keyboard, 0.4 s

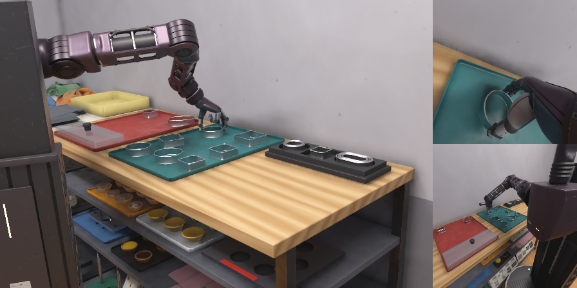R -35 397 1502, 0 100 0, 99 0 14, 67, tips 13 0 105, 20 80 105, 5 79 105, -9 33 53, -18 33 48. Base. Camera 428, -2 29 96, 100 5 0

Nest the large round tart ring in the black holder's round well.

> d17 r56 s17 e1 x15 middle 0 -1 0 ring 0 0 -1 little 0 0 -2
